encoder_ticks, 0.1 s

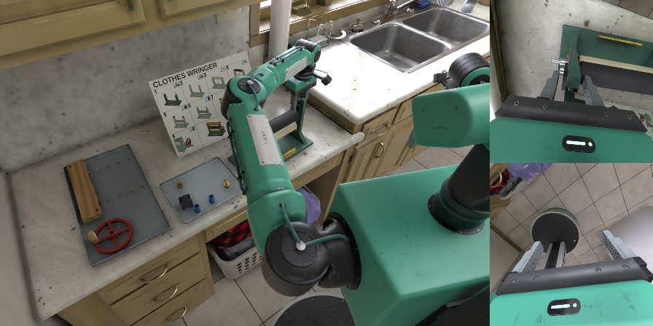R joints 105 63 -78 137 -67 102 -103, 364 -252 279, 0 0 -100, 0 -100 0, 110. L joints 100 4 -104 54 105 -84 -104, 733 -2 172, 1 0 -100, -47 88 0, 44. Torso joints 589. Base. Camera -145 378 856, 67 -13 -73, -20 -98 0
3241,2766,1162,3606,1291,3208,878,110,3181,2096,861,2663,3246,1087,863,44,589,0,0,2048

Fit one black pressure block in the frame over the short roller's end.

3241,2766,1163,3606,1291,3208,878,110,3184,2095,864,2661,3246,1082,863,44,590,0,0,2048
